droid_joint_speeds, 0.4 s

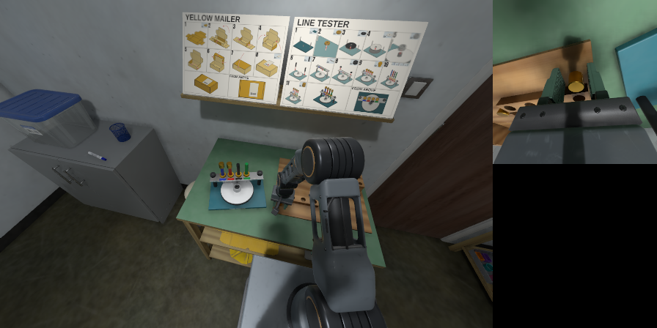R joints -16 45 111 1 24 -161, 456 117 25, -1 1 -100, 7 100 0, 39. Torso joints 548. Base. Camera 17 184 774, 65 15 -74, 22 -98 0

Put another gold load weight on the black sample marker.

[0.00, 0.00, 0.00, 0.00, 0.00, 0.00, 0.64, 0.000, 0.000, 0.000, 0.000]
